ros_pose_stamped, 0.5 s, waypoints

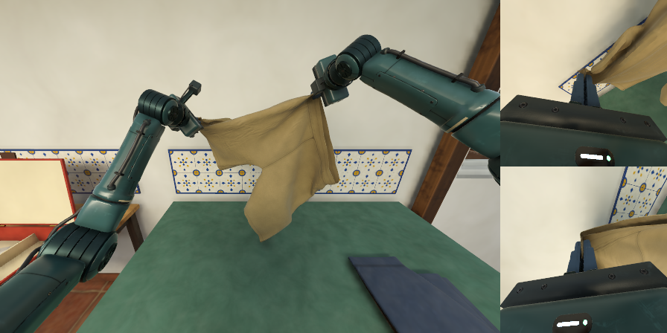R 719 -210 1429, 95 2 -30, -27 -37 -89, 3. L 708 183 1345, 96 -6 -26, -24 -62 -75, 3. Base. Head 0 22. Camera 122 0 1420, 93 0 -38, 0 -100 0
right_pose: {position: {x: 0.7186, y: -0.2103, z: 1.4294}, orientation: {x: -0.668, y: 0.450, z: -0.486, w: 0.339}}
right_gripper: {position: 0.0034}
left_pose: {position: {x: 0.7082, y: 0.1831, z: 1.3448}, orientation: {x: -0.706, y: 0.361, z: -0.558, w: 0.243}}
left_gripper: {position: 0.0026}
base: {forward: 0.0000, left: 0.0000, turn_left: 0.000}
head: {pan: 0.002, tilt: 0.386}

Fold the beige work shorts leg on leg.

right_pose: {position: {x: 0.7183, y: -0.2108, z: 1.4301}, orientation: {x: -0.667, y: 0.449, z: -0.488, w: 0.339}}
right_gripper: {position: 0.0012}
left_pose: {position: {x: 0.7081, y: 0.1837, z: 1.3447}, orientation: {x: -0.706, y: 0.361, z: -0.559, w: 0.243}}
left_gripper: {position: 0.0000}
base: {forward: 0.0304, left: 0.0437, turn_left: -0.002}
head: {pan: 0.002, tilt: 0.389}
